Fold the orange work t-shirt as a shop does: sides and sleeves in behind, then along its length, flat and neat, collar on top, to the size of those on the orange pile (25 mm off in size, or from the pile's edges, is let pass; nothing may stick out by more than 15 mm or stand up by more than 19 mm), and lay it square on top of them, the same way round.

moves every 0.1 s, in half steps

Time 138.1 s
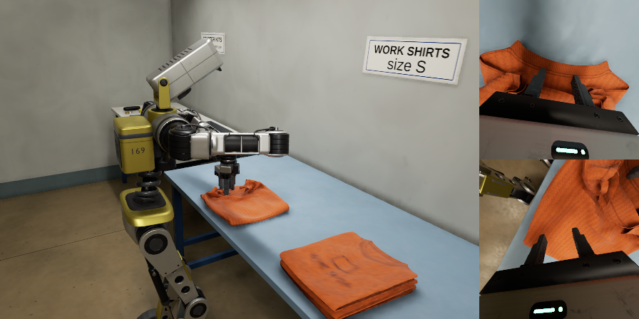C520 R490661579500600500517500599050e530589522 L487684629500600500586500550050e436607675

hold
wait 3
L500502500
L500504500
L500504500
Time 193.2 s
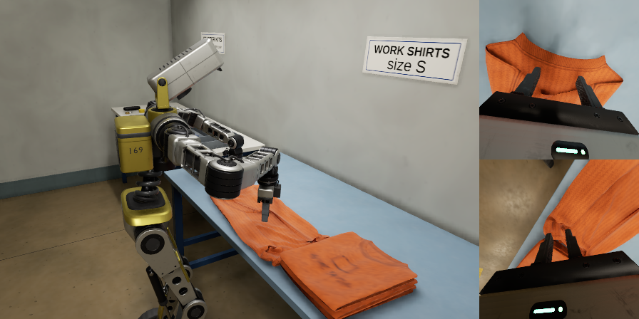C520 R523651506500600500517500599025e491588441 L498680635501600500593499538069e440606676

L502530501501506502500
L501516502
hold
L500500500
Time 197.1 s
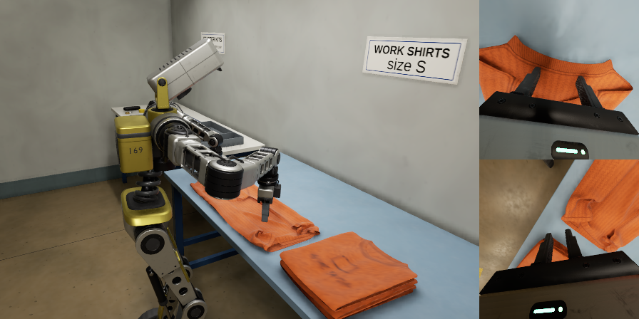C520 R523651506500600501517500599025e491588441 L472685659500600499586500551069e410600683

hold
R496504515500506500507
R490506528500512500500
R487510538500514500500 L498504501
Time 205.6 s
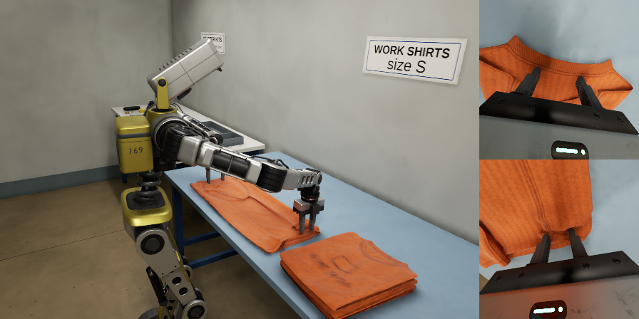C520 R566682540500600500588500547036e523604487 L472685659500600500586500551069e410600683

R503512490
R504506485
R505502481
R505502481
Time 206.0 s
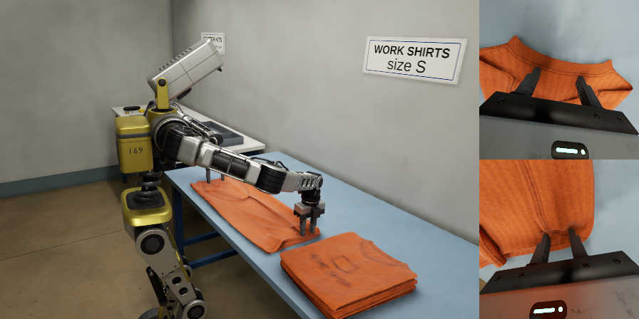C520 R567684537500600500588500547036e523605485 L472685659500600500586500551069e410600683

R505502481
R505502481
R505502481
R505500481
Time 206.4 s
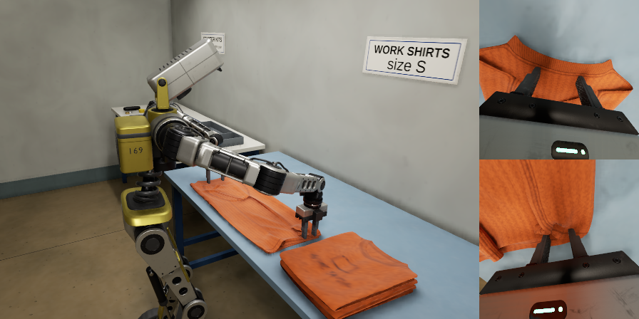C520 R568684533500600500588500548036e522605483 L472685659500600500586500551069e410600683

R504500480
R503502482
R505502483
R505500481
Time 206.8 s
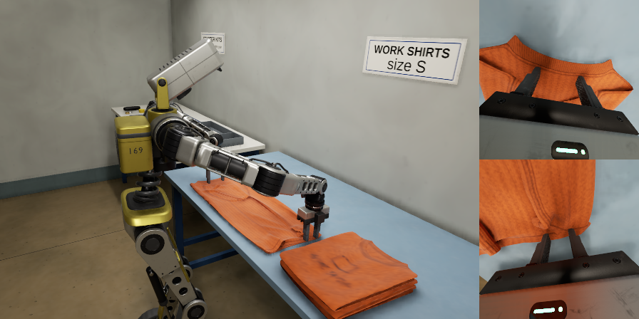C520 R569684529500600500588500548036e521604480 L472685659500600500586500551069e410600683

R505500481
R505502483
R505502483
R505500483
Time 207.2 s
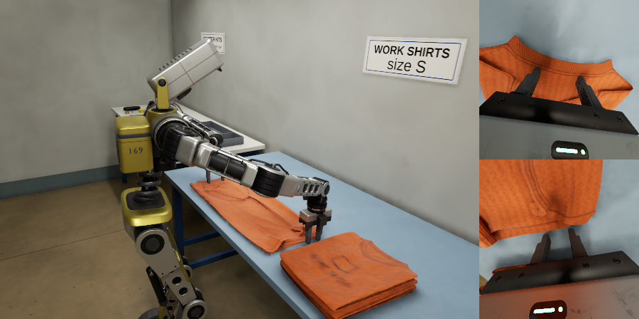C520 R570684524500600500588500547036e521604478 L472685659500600500586500551069e410600683

R505498483
R505496483500498500500
R503486490500494500500
R501470498500490500500
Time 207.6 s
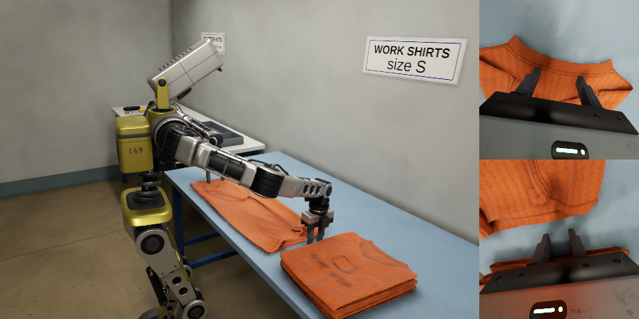C520 R571683521500600500587500549036e520603476 L472685659500600500586500551069e410600683

R498460501500486500500
R494456500500484500500
R487454501500482500500
R480454498500480500500
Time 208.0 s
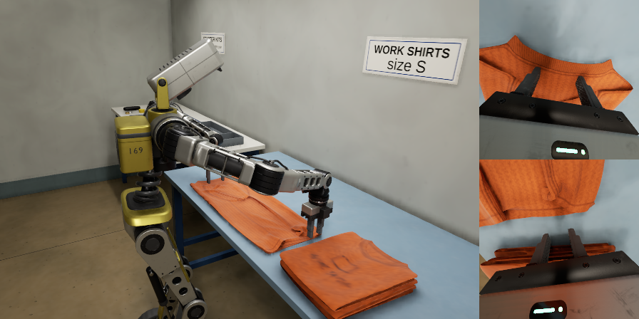C520 R569674521500600500581500559036e519599472 L472685659500600500586500551069e410600683

R470458498500478500500
R461462497500478500500
R453466497500478500500
R445472497499478502500
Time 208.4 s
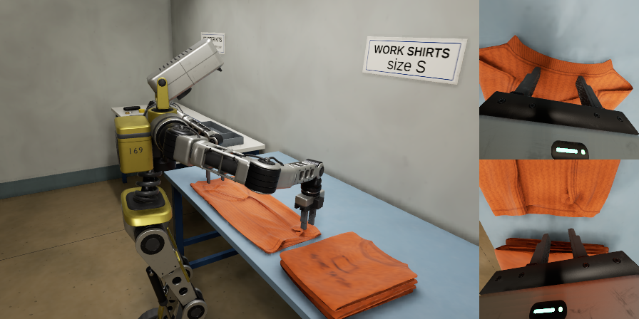C520 R561665520501600500569499572036e516595465 L472685659500600500586500551069e410600683

R441476496499478502500e482482470
R441480496500478500500
R441484496500480500500
R445486495499482502500
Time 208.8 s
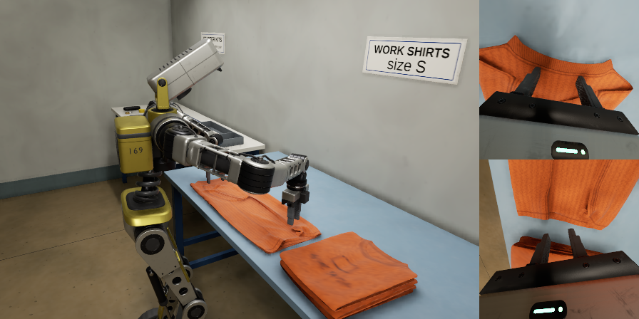C520 R548660519501600500557499582036e511592458 L472685659500600500586500551069e410600683

R451488497499486502500
R459492497499488502500
R478496498
R494498500
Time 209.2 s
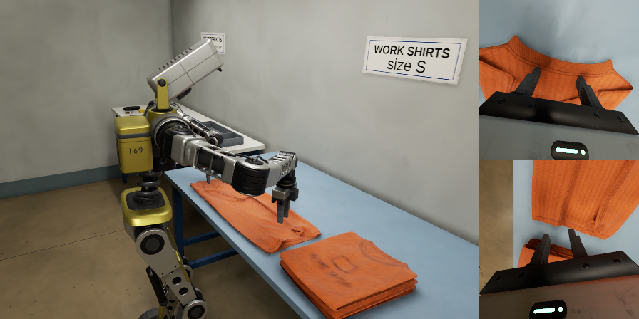C520 R539658518500600500549500587036e508592455 L472685659500600500586500551069e410600683

R499500502
hold
L500498500500500500490
L500486500500504500490
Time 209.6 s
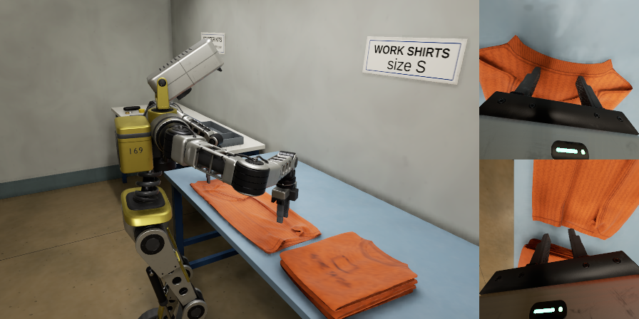C520 R539658518500600500549500587036e508592455 L472684659500600499586500550060e410600683

L502472499500510500490
L505458495502516501486
L512450495502518501500
L521448491499520502500
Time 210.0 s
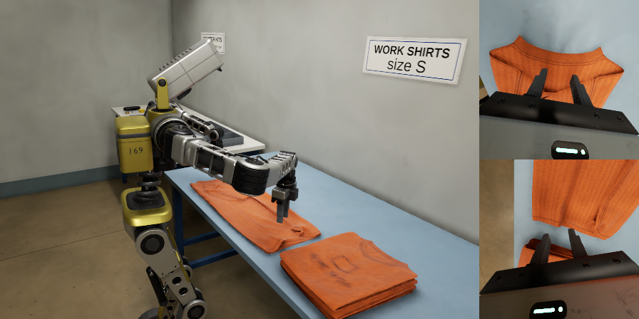C520 R539658518500600500550500587036e508592455 L474675658500600500592500540045e410598683

L530450490499522502500
L541456487500524500500
L551462483500524500500
L559468481500524500500
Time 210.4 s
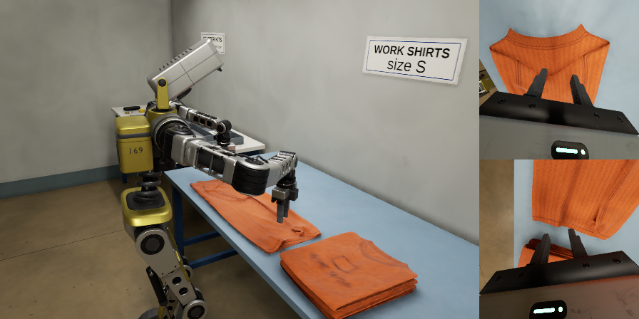C520 R539658519500600500550500587036e508592455 L483665655500600500597500522045e417597683

L566472479500524500500
L571478478500524500500
L572482481500524500500
L568486482500522500500e569494482
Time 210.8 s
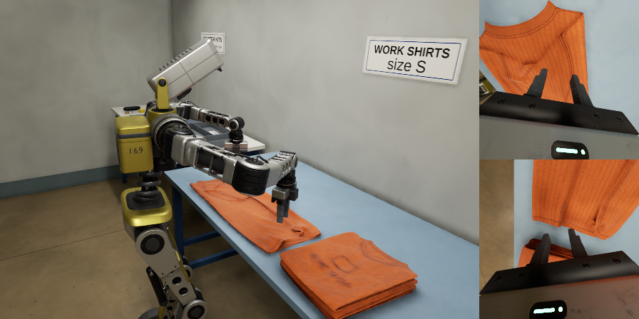C520 R539658519500600500550500587036e508592455 L499661650499600500600501504045e432599680

L564488481500518500500e564494481
L557490483501516498500
L547494486501514498500
L527496493
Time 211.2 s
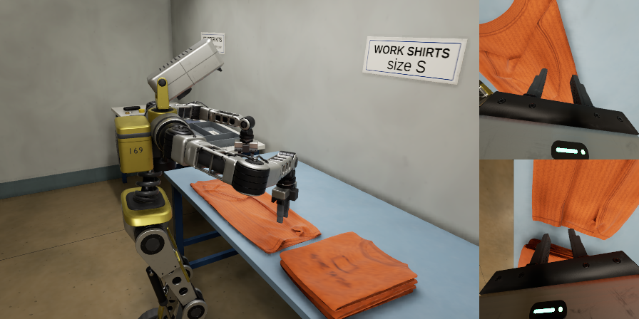C520 R539658518500600500549500587036e508592455 L510659647499600500600501493045e444598676

L509498498500502500500
hold
hold
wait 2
R499500502 L501502498 B500500498
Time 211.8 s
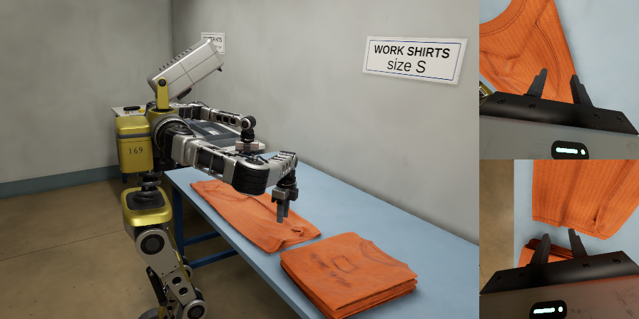C520 R539658518500600500550500587036e508592455 L510659647499600500600501492045e445598676

R501500502500498500500 L503502497 B500500496
R501500504 L503500497 B500500495
R502500507 L503500497500502500500 B500500494
R502500509500498500500 L503500497 B500500493
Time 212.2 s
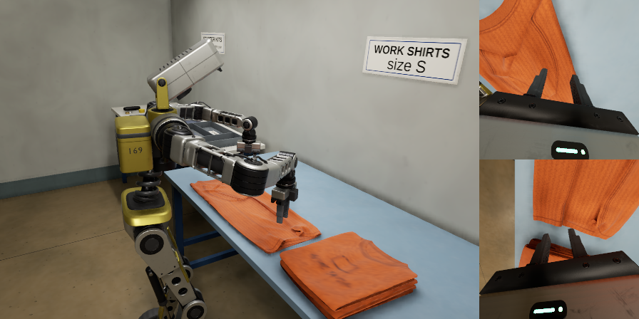C520 R539658518500600500550500587036e507592454 L513659644499600500599501490045e447598675

R504500509 L505500497 B500500492
R503500511500498500500 L505500497 B500500490
R503500513500496500500 L503500495500502500500 B500500489
R505500514 L503500495 B500500488
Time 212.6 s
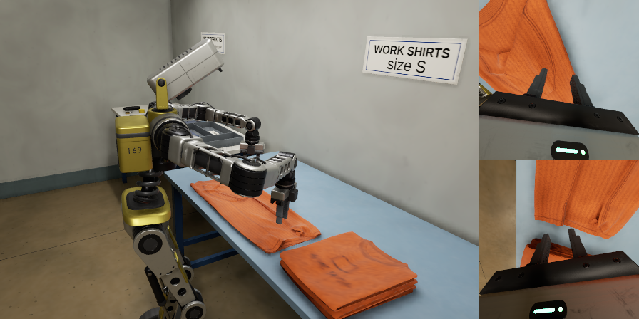C520 R539658517500600500550500586036e506592454 L516659641499600500599501486045e452598674

R507500516500496500500 L503500497 B500500487
R506500520500494500500 L505500497 B500500485
R506500522500494498500 L505500497500502500500 B500500484
R507500524500494498500 L503498496 B500500483
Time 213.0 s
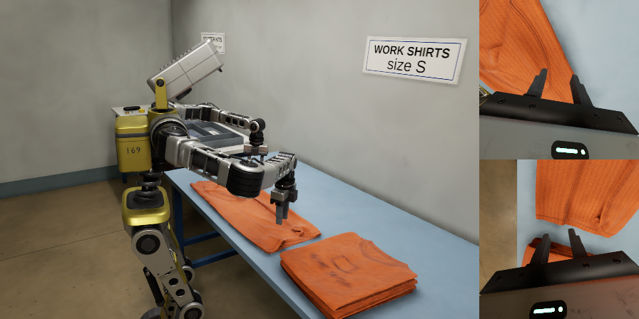C520 R538658516500600500551500586036e504593453 L521659636499600500598501480045e458599672

R507500526500494500500 L501500496 B500500482
R508500526500494500500 L503500496 B500500482
R510500528500494500500 L503500496 B500500481
R510500530500492500500 B500500480
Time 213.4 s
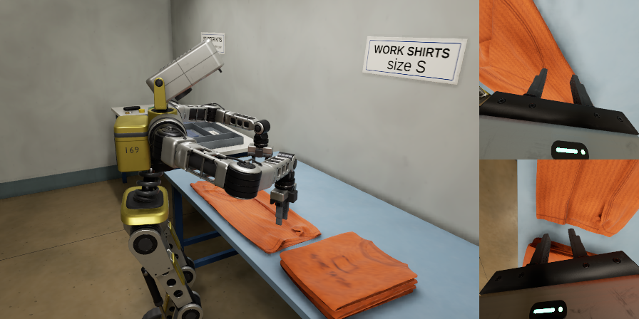C520 R538658515500600500552500585036e503593453 L526659629499600500597501475045e465599669

R510500532500492500500 L503500496500502500500 B500500479
R510500531500492500500 B500500478
R509500533500492500500 L502500498 B500500477
R509500535500492500500 L502500498 B500500477
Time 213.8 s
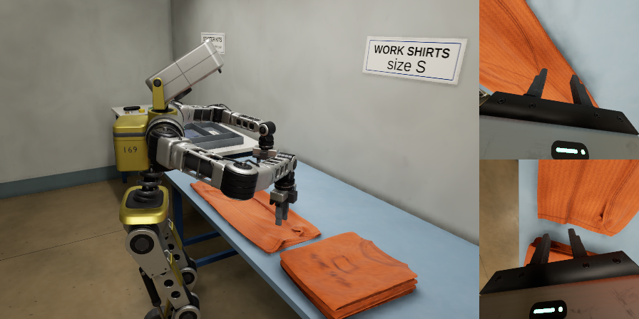C520 R538658514500600500553500585036e501594453 L531659621499600500595501467045e473599665

R512500537500492500500 B500500477
R512500537500490500500 B500500477
R511500538500490500500 L500500500 B500500476
R512500538500492500500 L500500498 B500500476
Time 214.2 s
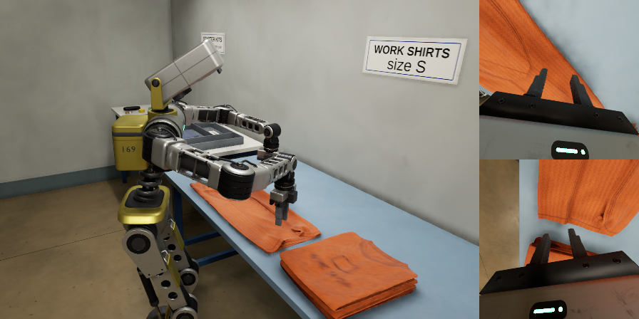C520 R538658514500600500553500585036e498595454 L536659613499600500592501461045e482599661

R512500538500492500500 B500500475
R513500540502490500500 B500500475
R512500540502490500500 B500500475
R513500539500490498500 B500500476
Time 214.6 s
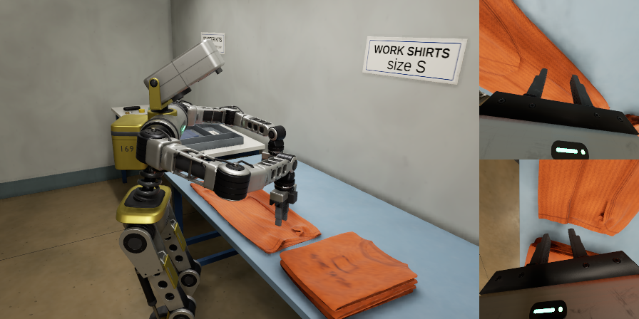C520 R538658514500600500553500585036e496595455 L540659604499600500589501454045e490599656

R513500539500490498500 B500500476
R512500541500490500500 B500500476
R511500541500490500500 B500500476
R511498539500490500500 B500500476
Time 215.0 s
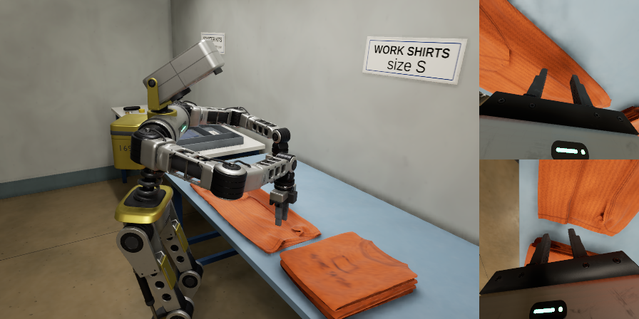C520 R538658514500600500553500585036e493596457 L544659595499600501585501447045e497599651

R512498537500490500500 B500500477
R513500538500492500500 B500500477
R514500538500492500500 L500500502 B500500478
R512500536500490500500 B500500479
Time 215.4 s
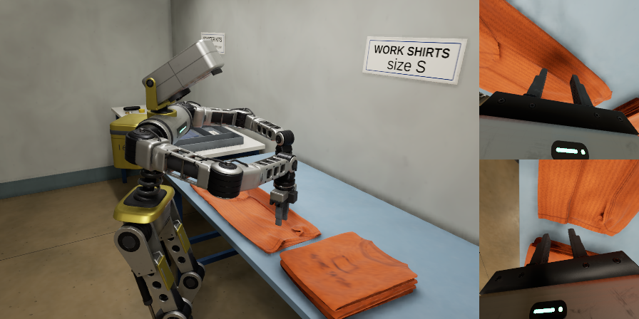C520 R538658514500600500553500585036e491596460 L546659586499600501581501442045e504599645

R511500537500490498500 L499500504 B500500479
R511500534500492498500 B500500480
R511500532502492499500 B500500481
R509500533502492499500 L499500502 B500500482
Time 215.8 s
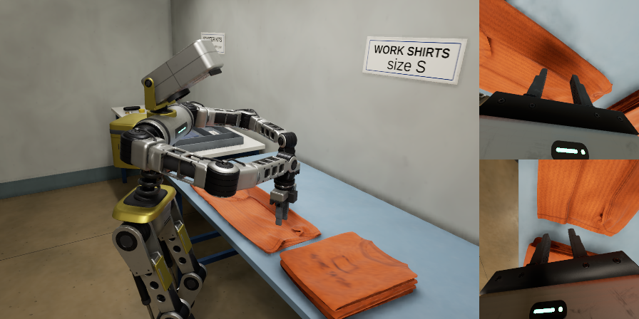C520 R538658514500600500552500585036e489596462 L548659579500600501577501437045e509599640

R510500533500492500500 B500500482
R510500531500492500500 L499500504500498500500 B500500483
R509500527500494500500 B500500484
R509500526500494500500 L499500504 B500500486
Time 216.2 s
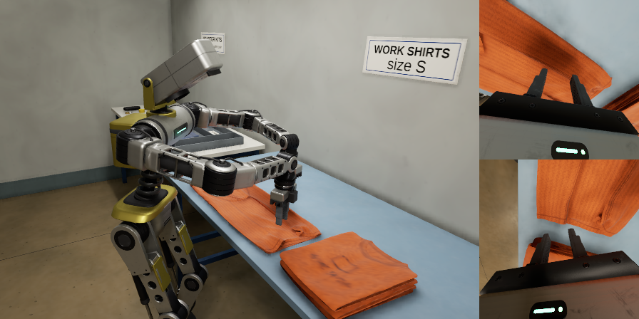C520 R538658515500600500552500585036e487597464 L549659574500600501575501434045e513599636

R508500527500494500500 L499500504 B500500487
R507500525500494500500 L500500506500498500500 B500500488
R506500521500494500500 L500500504 B500500489
R505500519 L498500505 B500500491
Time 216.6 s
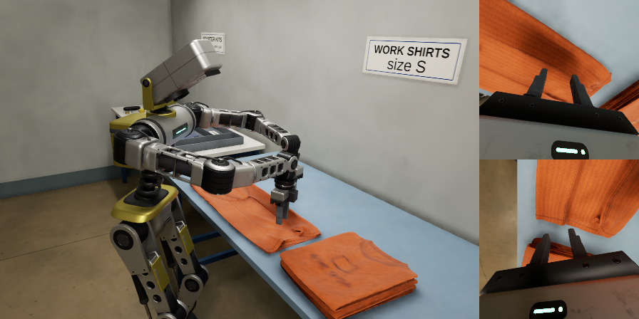C520 R538658516500600500551500586036e486597467 L550659570500600501573501432045e516599634

R505500517500496500500 L498500505 B500500492
R507500517500496500500 L500500504 B500500493
R505500513500496500500 L500500504500498500500 B500500494
R503500512 L500500504 B500500496
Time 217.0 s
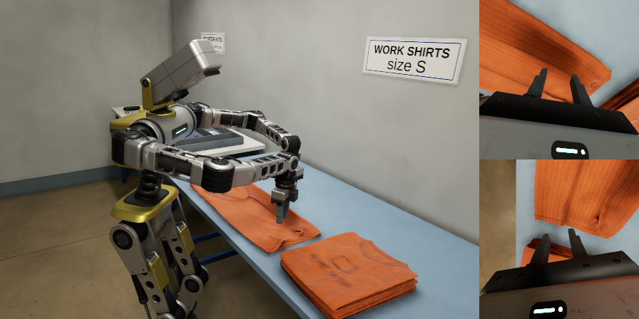C520 R539658517500600500551500586036e486597469 L550659569500600501572501431045e517599633

R501500508499498498500 L500500504 B500500497
R503500507 L501500506
R502500506500498500500 L501500506500498500500
R502500506 L500500504
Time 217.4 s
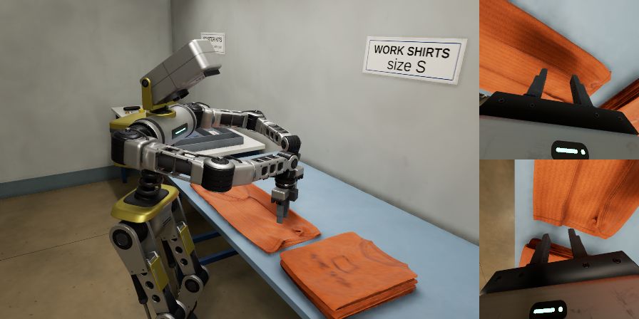C520 R539658518500600500550500587036e486597470 L550659570500600501573501431045e517598633

L499500503
L499500503
R500500500
hold
hold
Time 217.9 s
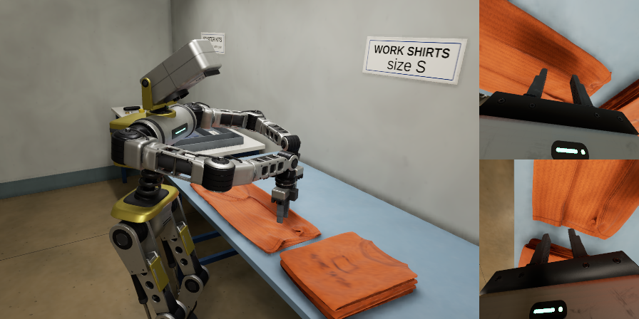C520 R539658518500600500550500587036e486597470 L550659570500600501573501431045e517598634

R499504498500494500510 L506500493500502500500
R499508498500488500500 L513500486
R497510497500486500500 L517500479500504500500
R497510497502484499500 L518500477500506500500
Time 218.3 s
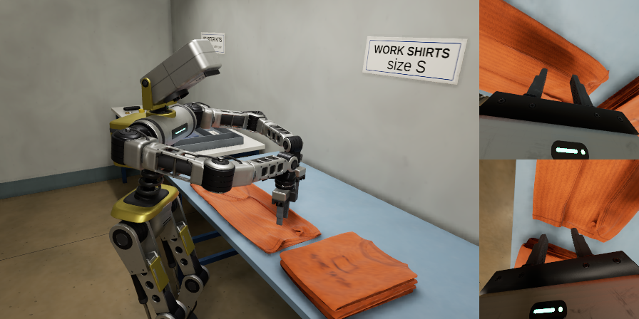C520 R539660518500600500543500590046e486597470 L552659567499600501571501430045e518599630

R497512497502480499500 L520502476500506500500
R497514497501478502500 L521502473501506502500
R497514497501478502500 L522504471503506501500
R497514497502476499500 L522506471502506499500
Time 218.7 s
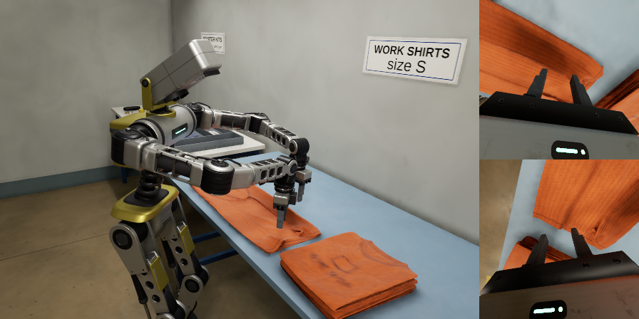C520 R538662517500600501529499596046e485599469 L557659562499600502568502427045e521599623

R496514495502476499500 L522508471500508500500
R496516495500476500500 L523510468500508500500
R497516497500474500500 L521512467500508500500
R497516497503474501500 L519514468500508500500
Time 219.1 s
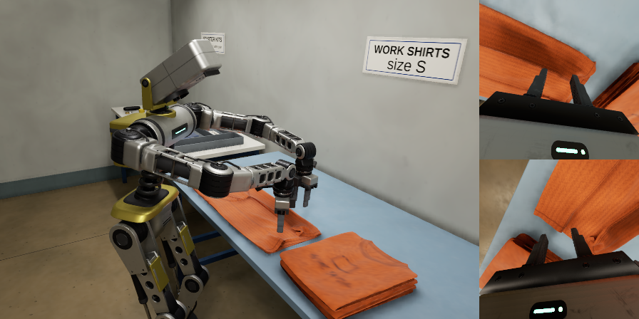C520 R538666516500600502510499600046e484600468 L561662555498600502563503423045e523600614

R496516495503474501500 L519516468500506500500
R494516496500474500500 L519518468502506499500
R494516496500474500500 L518518466502508499500
R496516495502474499500 L516518467500508500500
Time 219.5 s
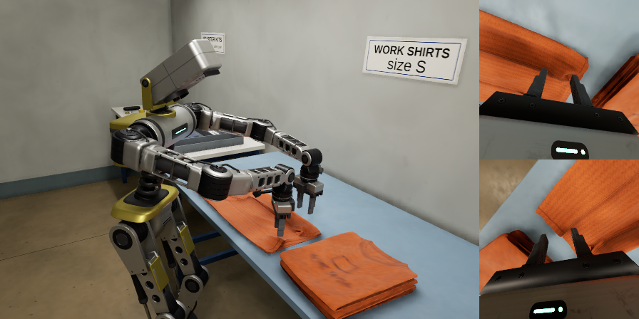C520 R536669516499600502490498599046e484602467 L565665547498600503559504419045e523602603

R496516495502474499500 L513520470500508500500
R497514497500476500500 L512522473500506500500
R497512497500478500500 L510522474500506500500
R497512497503480501500 L509522475500506500500
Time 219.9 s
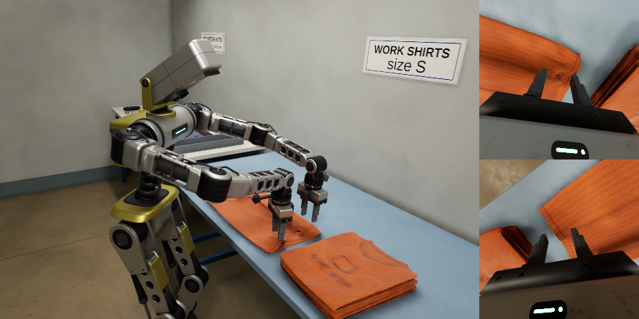C520 R536672515499600503471497596046e483603467 L568670541498600503555504416045e522604593

R497512497503480501500 L508522477500506500500
R497512497500482500500 L508520479500504500500
R497510499500484500500 L507518480500504500500
R497508499500488500500 L504514483502504499500
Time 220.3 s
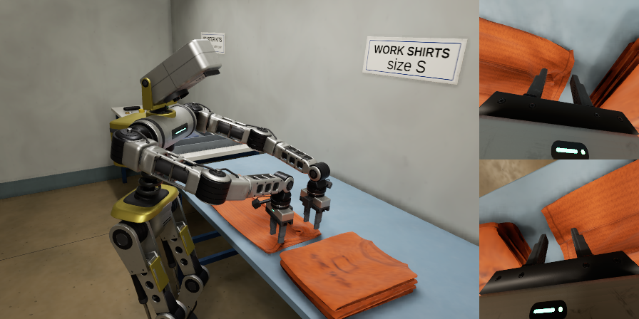C520 R535675514498600504458496591046e483604466 L570675537497600503552504414045e520605584

R499504498500494500500 L502508490
hold
hold
R500500500500500500500
L500502500
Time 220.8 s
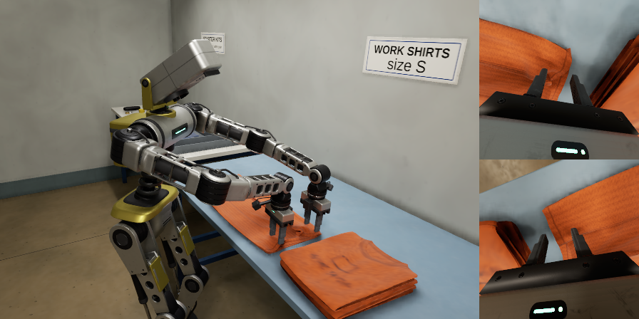C520 R535675514498600504456496590046e483604466 L570676535498600504551505414045e519606581

R500510500e500512500 L500510500e502508506
R500526500e500526500 L500524500e502522506
R500534500e500534500 L500534500e502532504
R500530500e500530500 L500530500e500530500
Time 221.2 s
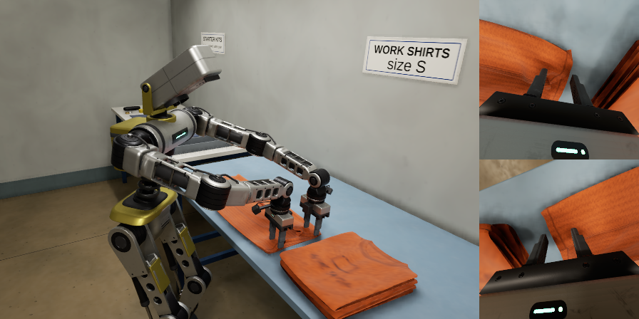C520 R535680514498600504456496589046e483609466 L570680535498600504551505414045e520610581

R500516500e500518500 L500518500e497518499
hold
L500500500
hold
hold
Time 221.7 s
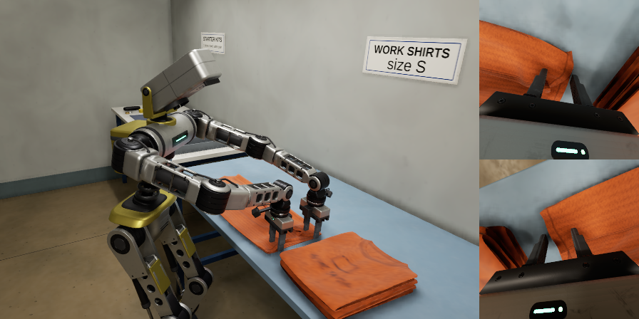C520 R535682514498600504456496590046e483611466 L570683535498600504551505414045e520612581

R500504500 L500502500
R500506500 L499506498
R500508500 L499506498497500499500
R500508500 L499506498
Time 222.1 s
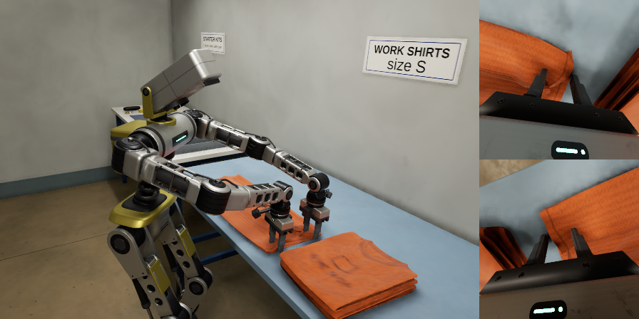C520 R535683514498600504456496590046e483612466 L570683535498600504551504414045e519613581

hold
hold
hold
hold
R498504501 L500502500
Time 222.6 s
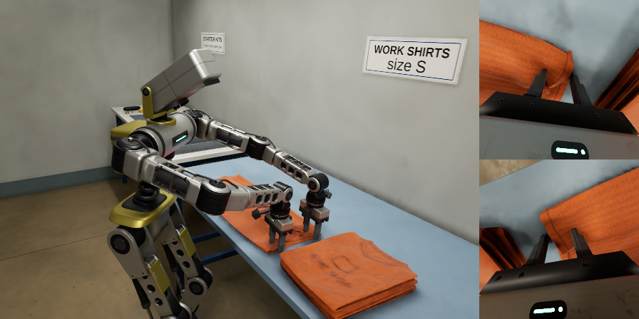C520 R535684514498600504456496590046e483612467 L570684535498600503551504414045e519613581

R498506501 L500504500
R500508500
R500508500 L498504501
R500508500
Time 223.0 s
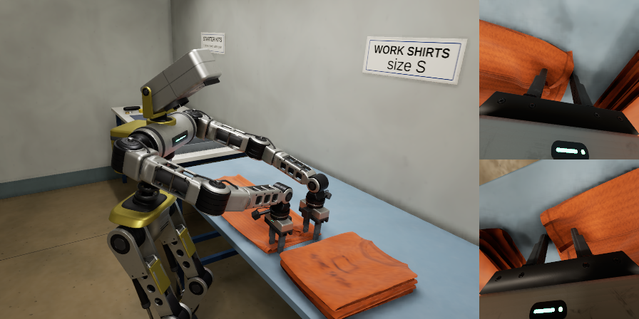C520 R535685514498600504456496589045e482613467 L570684535498600503551504414045e519613581

R500508500 L500504500
hold
L500506500
hold
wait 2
